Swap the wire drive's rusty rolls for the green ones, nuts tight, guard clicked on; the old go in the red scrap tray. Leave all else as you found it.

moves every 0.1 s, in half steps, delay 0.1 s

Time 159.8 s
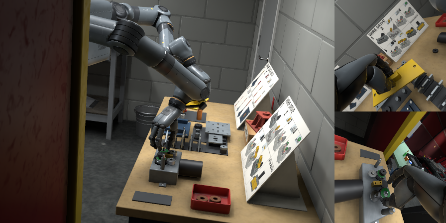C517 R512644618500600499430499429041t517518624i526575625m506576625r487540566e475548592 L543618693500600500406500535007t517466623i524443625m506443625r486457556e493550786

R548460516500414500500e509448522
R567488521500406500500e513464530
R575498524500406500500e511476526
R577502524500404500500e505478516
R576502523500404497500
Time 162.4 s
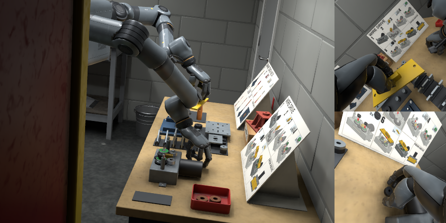C517 R544661628500600500586500450039t517519624i526574625m506575624r487540567e478549598 L543618693500600500406500535007t517466623i524443625m506443624r486457556e493549786

R500502500
hold
hold
Rt500505500i499494500m500495500
hold
Rt500505500i499494500m500495500
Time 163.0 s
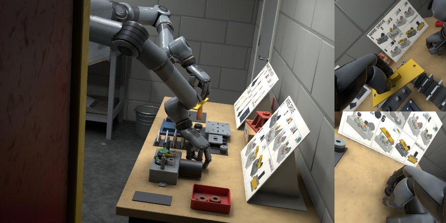C517 R544663628500600500586500450035t517521624i526572625m506572625r487540567e478550598 L543618693500600500406500535007t517466623i524443625m506443624r486457556e493550786

Rt500505500i499493500m500495500
Rt500505500i499493500m500495500
Rt500505500i499493499m500495500
Rt500505500i499492499m500495500
Rt500499500i500497499m500495500
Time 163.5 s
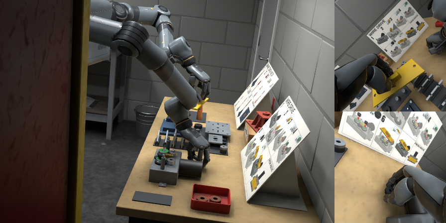C517 R544663628500600500586500450021t517527624i525564625m506564625r487540567e478550598 L543618693500600500406500535007t517466623i524443625m506443624r486457556e493550786

Rt500502499m500499500
Rt501509498i500496499m500498499r500500499
Rt501516496i499493498m500497498r500500497
Rt502519495i499491497m500494497
Ri499490497r500500497
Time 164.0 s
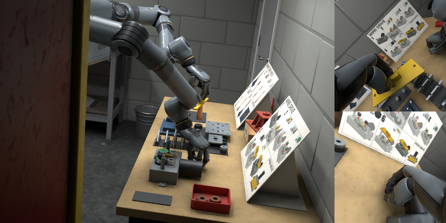C517 R544663628500600500586500450018t516529624i525563625m506563624r487540565e478550598 L543618693500600500406500535007t517466623i524443625m506443624r486457556e493550786

R500492500m500493497r500500497
R500476500r500500497
R500444500500496500500r500500497
R500410500500488500500
R491388498500474500500r500501497
